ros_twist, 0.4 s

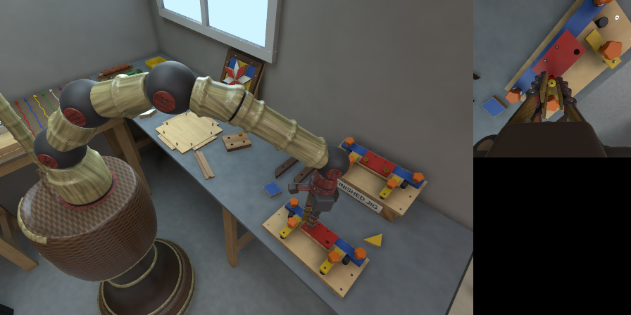R 463 -626 90, 1 0 -100, -76 -65 0, 15. Base. Camera -9 -743 820, 51 48 -71, 68 -74 -1

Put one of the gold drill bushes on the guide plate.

twist: {linear: {x: 0.000, y: 0.003, z: -0.022}, angular: {x: 0.00, y: 0.00, z: 0.00}}
gripper: {position: 0.009}
cmd_vel: {linear: {x: 0.000, y: 0.000}, angular: {z: 0.000}}
